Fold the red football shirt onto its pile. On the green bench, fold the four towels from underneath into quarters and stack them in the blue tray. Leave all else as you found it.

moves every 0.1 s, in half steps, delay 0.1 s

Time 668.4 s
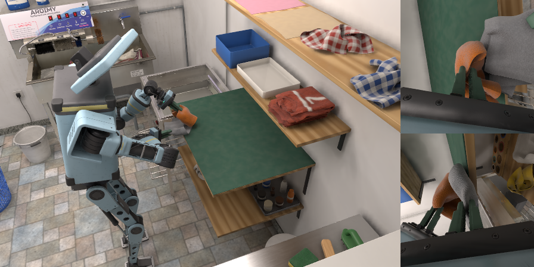C539 R441795616573521565485598486008e447757525 L458776639570570489431571511008e361788644

L538482496502494520500e575462541
L538486498501492522500e576456536
L539492499500488527500e576454528
L541494499500486527500e575450522
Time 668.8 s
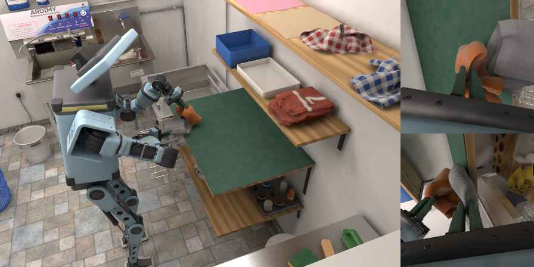C539 R441795616573520565485598486008e447757525 L466772639559580494420560508008e378780653

L541496499500486527500e571446517
L541500499500488529500e568444511
L541500499500488529500e565442508
L539502501500486527500e561442505
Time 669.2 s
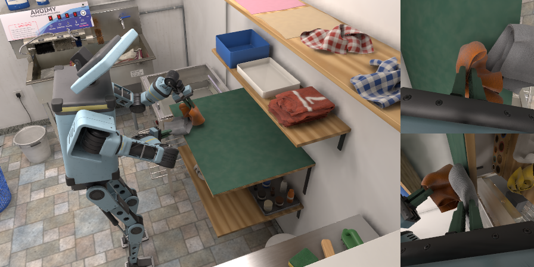C539 R441795616573520565485598486008e447757525 L475772639542591499409542500008e394768656

L539504501498486527500e555442500
L539508501498488527500e554440496
Re503494503 L540508503497488525500e550440493
L531510503497490521500e539450491
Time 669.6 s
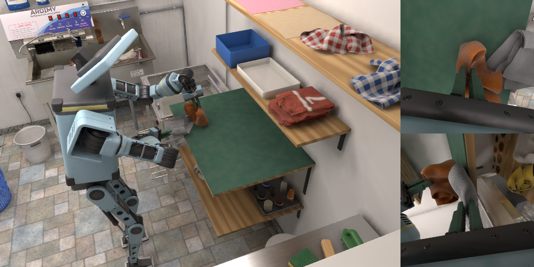C539 R441795616573520565485598486008e447757525 L484773639522598502403522490008e407755656

L521506503497492515500e526462490
L509504502e513482495
hold
L500502500
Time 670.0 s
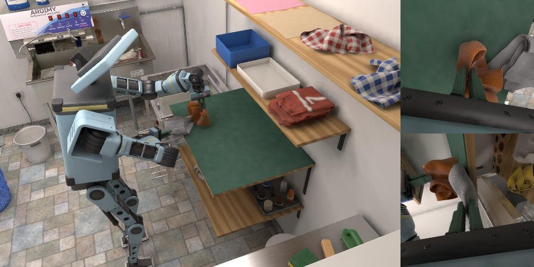C539 R441795616573520565485598486008e447756526 L489774640511599502402511484008e413747655

hold
hold
hold
hold
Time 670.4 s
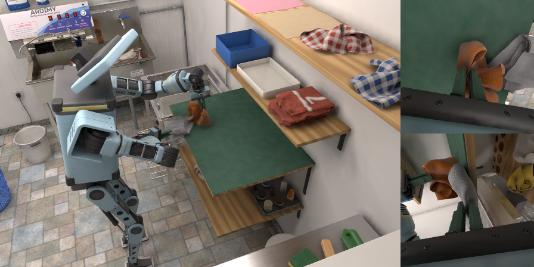C539 R441795616573521565485598486008e447757526 L489774640511599502402511484008e413747655

hold
hold
hold
hold
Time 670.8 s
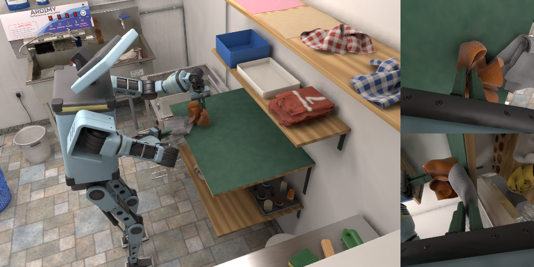C539 R441795616573521565485598486008e447757526 L489774640511599502402511484008e413747655

hold
hold
hold
hold
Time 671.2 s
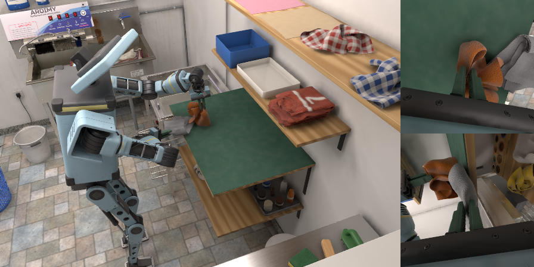C539 R441795616573521565485598486008e447757526 L489774640511599502402511484008e413747655

hold
hold
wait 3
L505502505500494500500
L512504510500490500500e503488505
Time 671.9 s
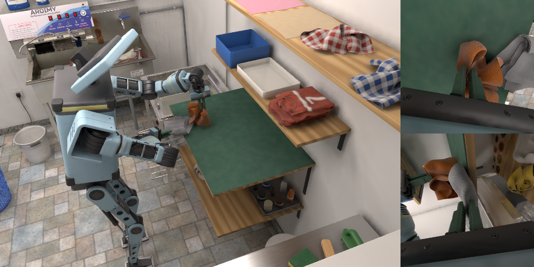C539 R441795616573521565485598486008e447757526 L489774640511599502402511484008e413747655

L520508514500484498500e506480509
L525510519502478498500e506476509
L526512523501476496500e508476508
R502500500 L526514523501478496500e508478506
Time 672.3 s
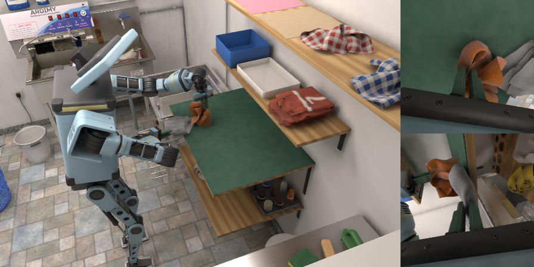C539 R441795616573520565485598486008e447756526 L493776643512599504405512471008e414743656

R504494499498502502500 L525516521501480496500e507480505
R508486500495504505500 L523520519502480498500
R513476501494506508500 L519522520500482498500
R516468500492508510500 L517522521500484498500
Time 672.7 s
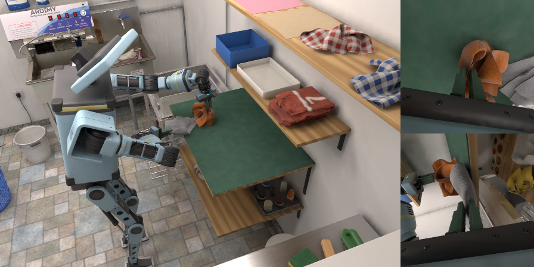C539 R442793616574524563482597485008e448756525 L498780648513599507411514457008e416739656

R516468498490508512500 L517524521502484498500
R518470498490510512500 L517524521502484498500
R523472495492510510500 L517524519502484498500
R525474492492510510500e514478499 L517524519502484498500
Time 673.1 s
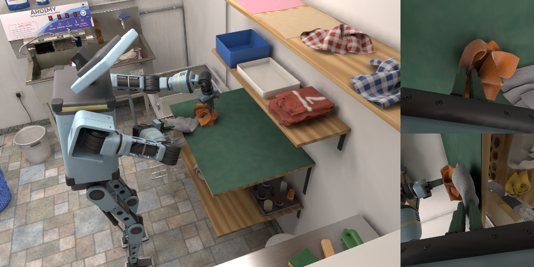C539 R446786616576533556473594480008e450752525 L502785653513599509417516447008e418738653

R526480488492510510500 L514522515502488498500
R526486486494510510500 L508514510502492498500
R519496485497510507500 L504506507502494498500
R513504487500508500500
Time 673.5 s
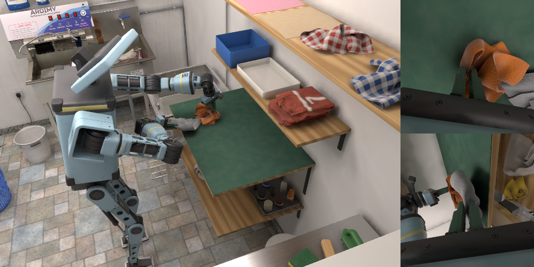C539 R452782613577541549465591478008e453749524 L504789656514599511421517441008e419736650

R507516486503506495500
R501524485506506490500
R495530487508504488500
R492532492507502486500
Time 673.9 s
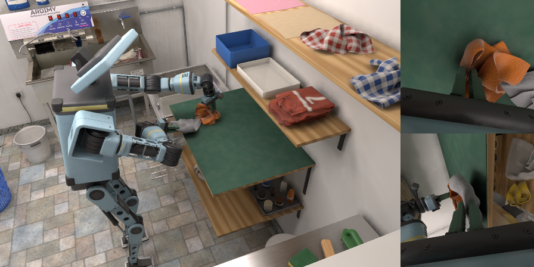C539 R453786610581536547469593482008e452751523 L504789656514598511422517440008e419736651

R490534492507502486500
R490532492509500486500e483520506
R490526494507500486500e487514507
R493518497506500490500
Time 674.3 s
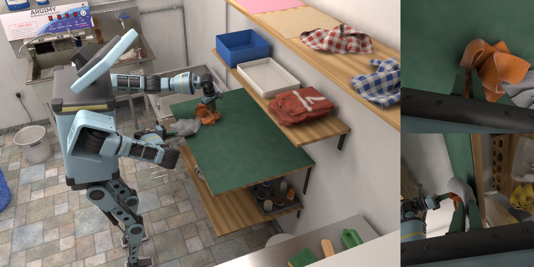C539 R451793609584524548479597488008e448756523 L504789656514598511422518440008e419736651

R496512499503500495500
hold
hold
hold
hold
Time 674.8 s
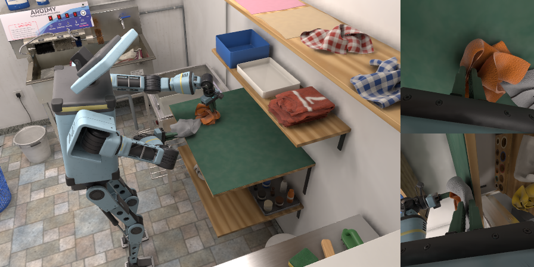C539 R450795608585521548482598490008e447758524 L504789656514598511422518440008e419736650

hold
R502498500
hold
hold
hold
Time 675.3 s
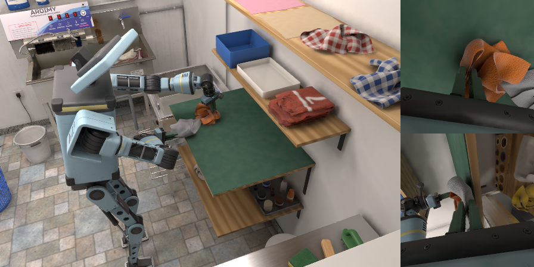C539 R450795608585521548482598490008e447758524 L504789656514598511422517440008e419736650

L500500500500500500514
hold
hold
hold
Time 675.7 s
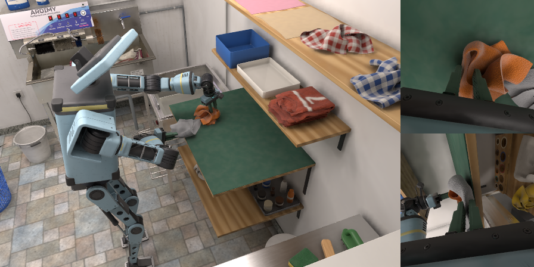C539 R450795608585521548482598489008e447758524 L504789656514598511422517440022e419736650

hold
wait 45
L500500500500500500508
hold
hold
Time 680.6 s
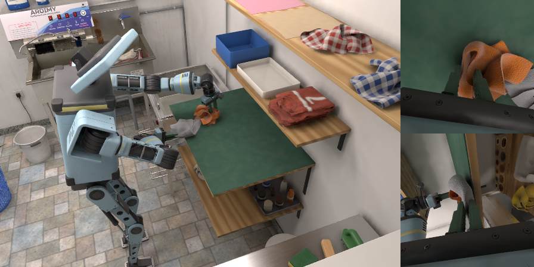C539 R450795608585521548482598490008e447758524 L504789656514598511422517440030e419736650

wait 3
L500492498500502500500
L497478497498504502500
L491460496497506505503
L484448491495508507500
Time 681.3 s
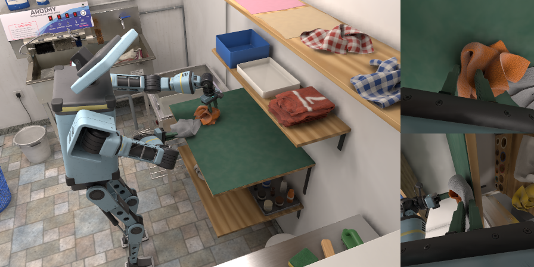C539 R450795608585521548482598489008e447758524 L504787655513599510421517441030e420736651

L473448488495512507505
L464458484495520507500
L453474484496526509505
L447486481496530509500e471514545
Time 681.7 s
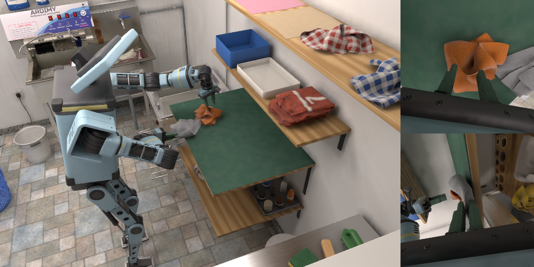C539 R450795608585521548482598490008e447758524 L499777653509599506415511449038e418735656

L440496479497530507505e466514551
L438506479497530507500e465518545
L442516478497528507503e466516540
R500502498 L444530478497520505500e466514540
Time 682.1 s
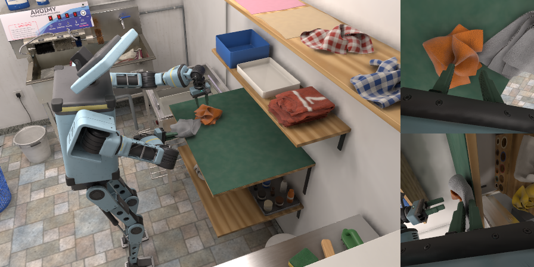C539 R450795608585521548482598490008e447757524 L486775649505600502405506469048e411739666

L446540477498516502503e464522533
L448546479498514502500
L452546480499512504500
L464536486500510502500
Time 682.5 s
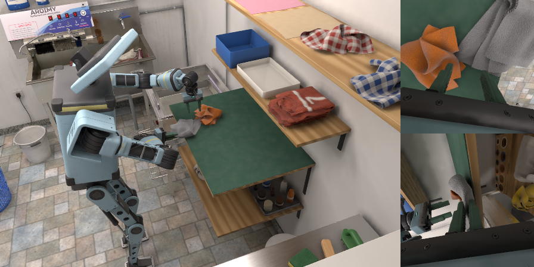C539 R450795608585521548482598490008e447758524 L474783644503600501402503482054e403744673

L479522490
L491510496
hold
hold
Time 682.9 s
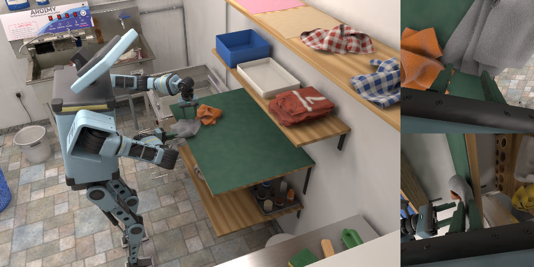C539 R450795608585521548482598490008e447758524 L469788642502600501401503487054e400747674

L500506502
R500500500 L500514502498498500500
L501526504500496500500
L501530504500494500497
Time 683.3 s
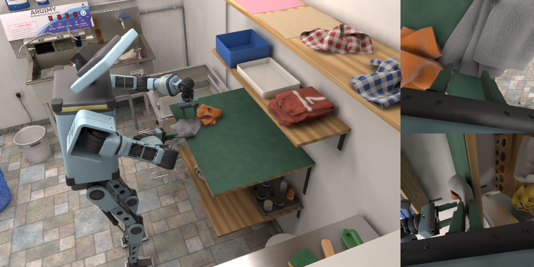C539 R450795608585521548482598489008e447758524 L469790642502600500401502486054e399748674

L499534504500494500500
L499534504
L500528502500498500500
L500518500500498500495
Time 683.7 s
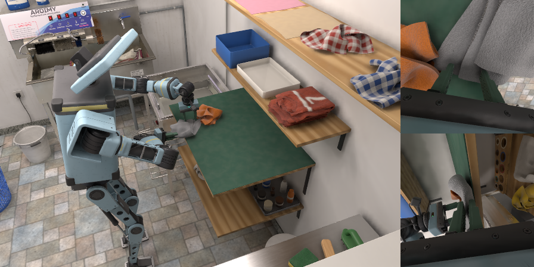C539 R450795608585521548482598489008e447758524 L469798643502600501402502482051e398750673

L498510500
L496506499500500498495
L494506499
L496506499500500500495
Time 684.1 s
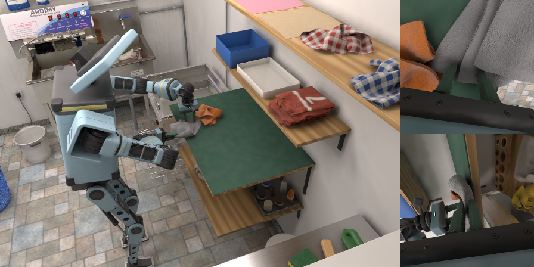C539 R450795608585521548482598490008e447758524 L469799643502600500402502482041e397751673

L494506499500500500496
L496504499502500498495
L493506497
L491506498
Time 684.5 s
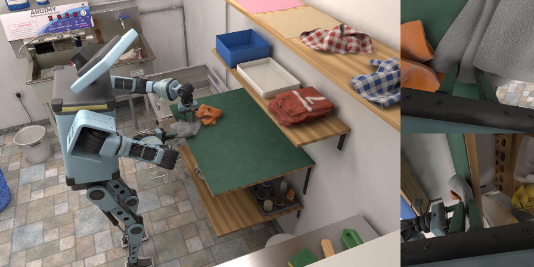C539 R450795608585521548482598489008e447758524 L468799643503600501402503482032e397751674

hold
hold
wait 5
L494506499500500500496
L491504498500500500490
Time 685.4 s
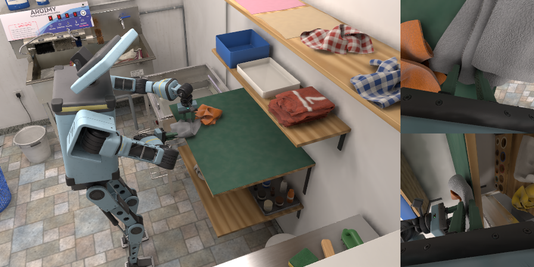C539 R450795608585521548482598490008e447758524 L467799643503600501402503482031e396752674

L491504498
L496506501500500498495
L496506501
L496506501502500498493
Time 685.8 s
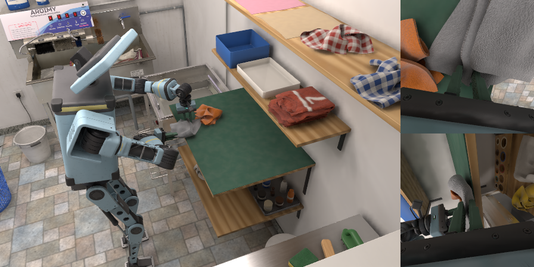C539 R450795608585521548482598490008e447758524 L465798642503600501402503482019e395752675

L496506499502500498500
L496506499501500496492
L494506499500500498492
L494504499500500498494
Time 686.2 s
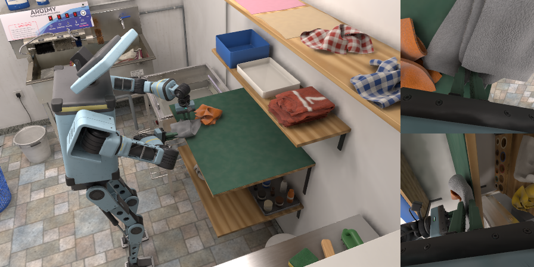C539 R450795608585521548482598490008e447758524 L464798642505600501402505482011e394752676

L494504499500500500495
L496502499
L496494501
L498484500
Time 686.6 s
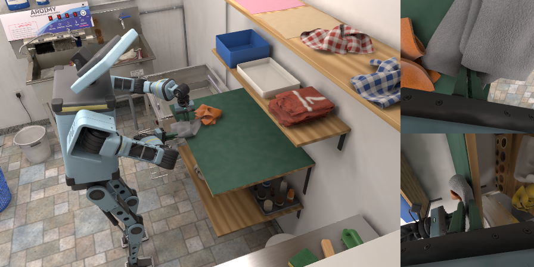C539 R451795608585521548482598490008e447758524 L464798642505600501402505482005e393753676

L498470500500500500490
L500464500
L500476500
hold
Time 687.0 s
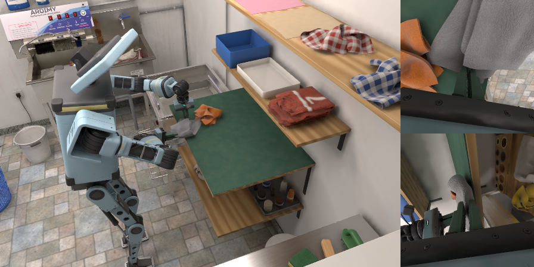C539 R450795608585521548482598490008e447758524 L463792642505600501402505482004e394751677

hold
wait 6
R500500500500500500522
hold
hold
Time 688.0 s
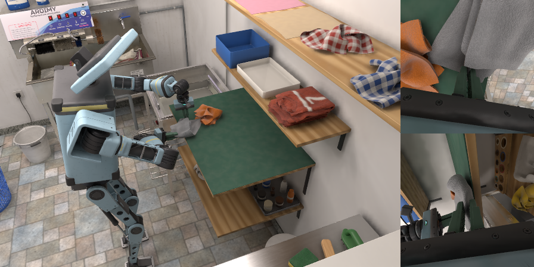C539 R450795608585521548482598489018e447758524 L463792642505600501402505482004e394750677

hold
R500500500500500500520
hold
hold
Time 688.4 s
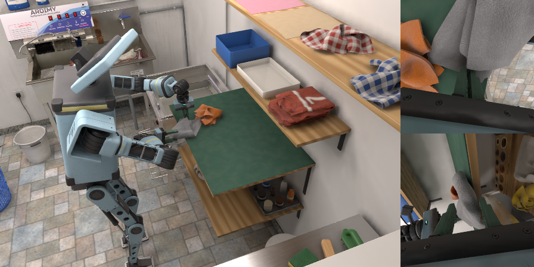C539 R450795608585521548482598489050e447758524 L463792642505600501402505482004e394750677

hold
R497500497
R486500493
R476502485 L500496500
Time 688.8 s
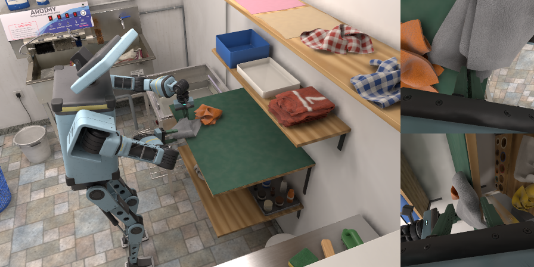C539 R450795608585521548482598489050e447758524 L463792642505600501402505482004e394750677

R468500474 L503486503
R468498468500498502504e497514476 L505474505
R478496464495488507500e513498458 L508462508500498502500
R492494463490480512505 L512454508e518464508
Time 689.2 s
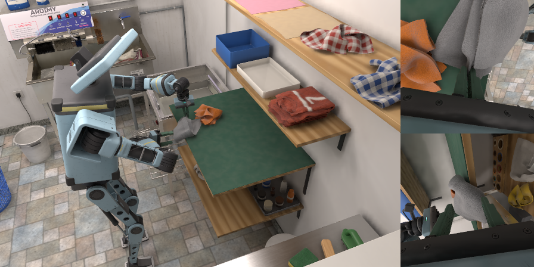C539 R443795602584523550480597489054e446760521 L464788643505600501402505482004e395749678

R503490460489476515500 L514448509500500502500e520450514
R507492459489478513500 L513450511e518448514
R507494468490482510500 L512452510e517450511
R505494478494488508500 L512450510500498502500e518450508
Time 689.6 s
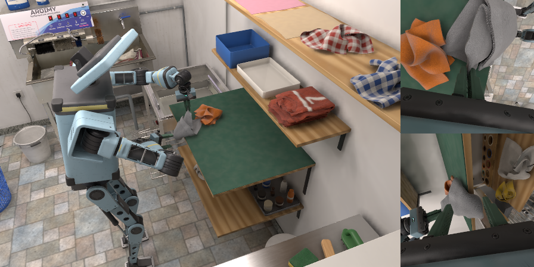C539 R444793594572534560474594477058e453753508 L467777645504600501402504482004e399740680

R502496489497494505500 L514450509499498504500e518448506
R500500498500498502503 L514452509499498504500e517448504
L516448509498496502500e515448503
L514450509498496502500e515448501
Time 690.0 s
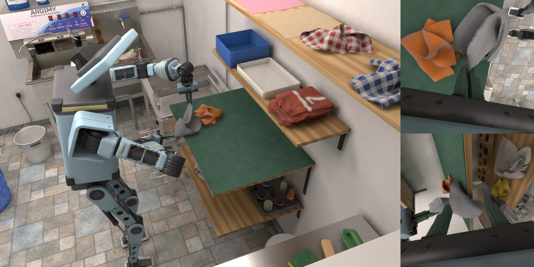C539 R444792592568537563472593475061e456748503 L470766647502600501402502481004e402729681

L514450509498496502500e514448499
L516448509500496502500e514448497
L514450507500494502500e511448495
L512454508500492502500e509454496
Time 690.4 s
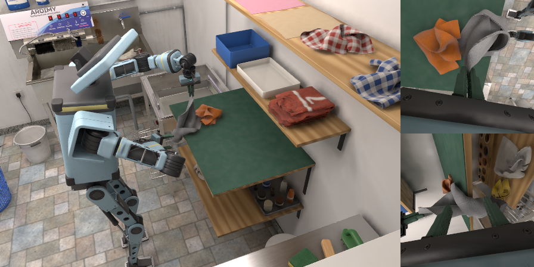C539 R444792592568537563472593475061e456749503 L474755649501600501403501478004e405718681

L510460506500494500500e507466494
L505476503500496500500
L502486502
hold
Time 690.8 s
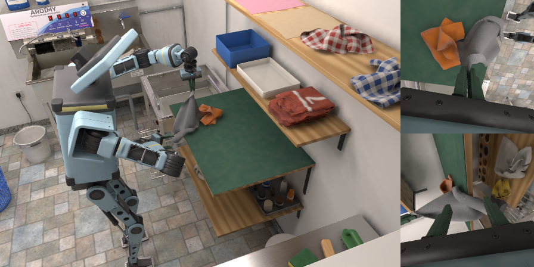C539 R444792592568537563472593475061e456748503 L475748650501600501403501474004e407710680

hold
hold
hold
hold
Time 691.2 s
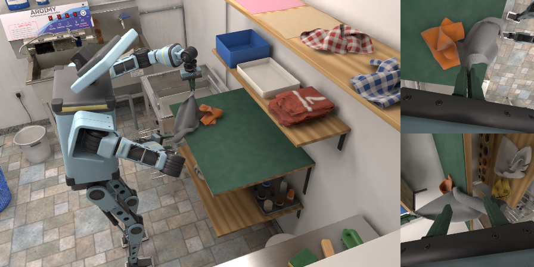C539 R444792592568537563472593475061e456749503 L475748650501600501403501474004e407710680

hold
hold
hold
hold
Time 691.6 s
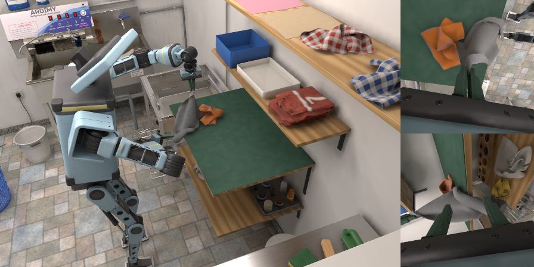C539 R444792592568537563472593475061e456749503 L475748650501600501403501474004e407710680

hold
hold
hold
hold
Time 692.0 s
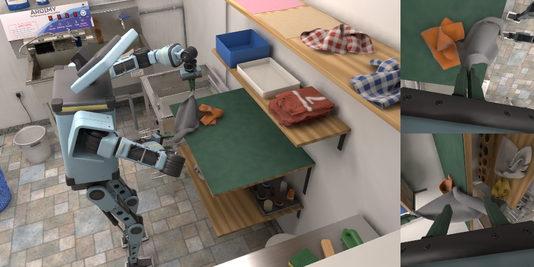C539 R444792592568537563472593475061e456749503 L475748650501600501403501474004e407710680

hold
hold
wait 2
L493496497500498498500
L484492493503496493500
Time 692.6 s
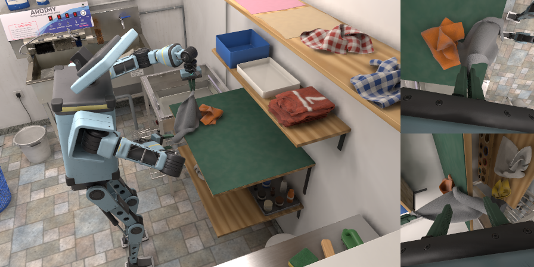C539 R444792592568537563472593475061e456749503 L475748650501600501403501474004e407710680

L471488490503496487500
L464486488505498485500
L460486486504498483500
L462486486504496483500
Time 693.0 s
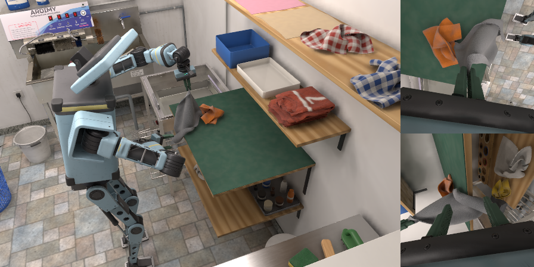C539 R444792592568537563472593475061e456749503 L469745647511599504405511472004e402710685

L462486486504496483500
L462488484504498483500
L460490484504498483500
L460492484504498483500
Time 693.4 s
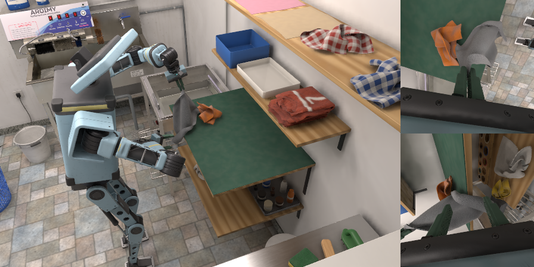C539 R444792592568537563472593475061e456749503 L461743644524597508408525471004e395711691

L462494484504498483500
L462494484504496483500
L460494484504496483500
L462496486504498483500
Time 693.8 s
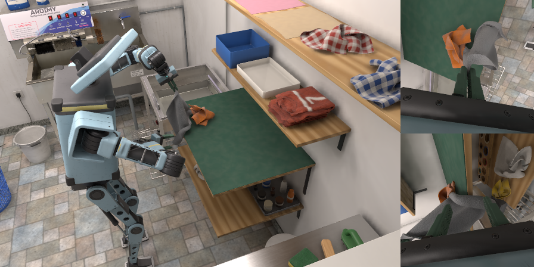C539 R444792592568537563472593475061e456749503 L452741641536593511412538470004e390711694

L469496489505498485500
L477496491504498489500
L488498494
hold
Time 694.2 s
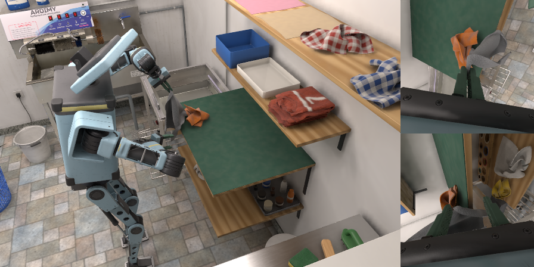C539 R444792592568537563472593475061e456749503 L446740638545588514417547470004e387711696

hold
hold
hold
hold
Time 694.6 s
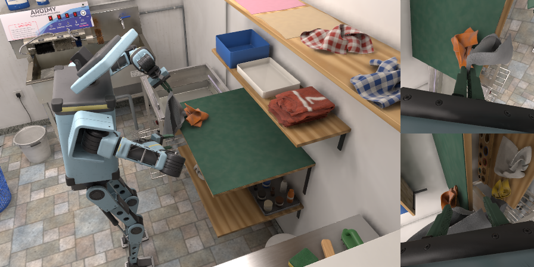C539 R444792592568537563472593475061e456749503 L446740638544588514417547470004e387711696

hold
L500500500500500498500
hold
hold
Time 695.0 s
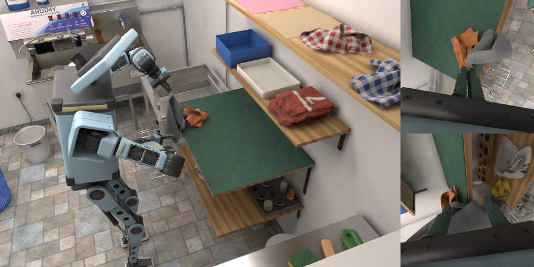C539 R444792592568537563472593475061e456749503 L446740638545588514417547470004e387711696

hold
hold
hold
hold
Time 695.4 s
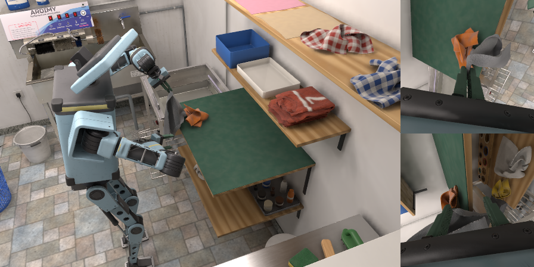C539 R444792592568537563472593475061e456749503 L446740638545588514417547470004e386711696

hold
hold
hold
hold
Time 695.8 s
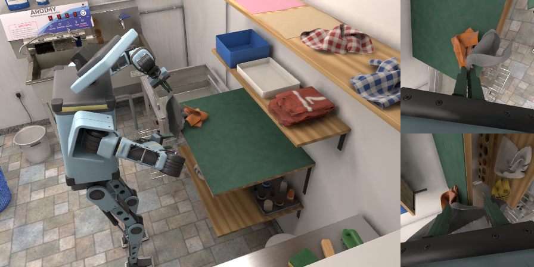C539 R444792592568537563472593475061e456749503 L446740638545588514417547470004e386711696

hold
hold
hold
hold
